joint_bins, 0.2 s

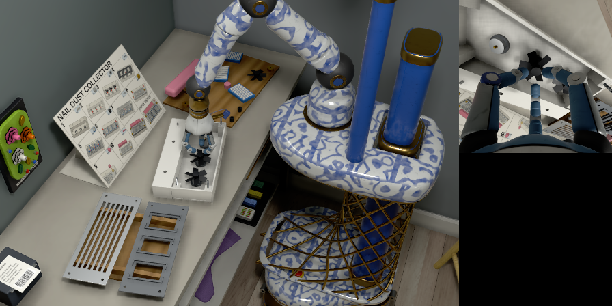R joints -26 37 1 118 -4 24 -74, 424 183 81, 2 0 -100, -25 97 -1, 28, tips 0 -22 145, 19 10 146, -19 11 146. Torso joints 581. Base. Camera -214 1438 1462, 28 -65 -71, -92 -38 -1

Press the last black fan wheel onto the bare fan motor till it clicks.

141 108 129 137 129 138 123 54 128 127 129 129 128 129 128 128 128 128 128 128 128
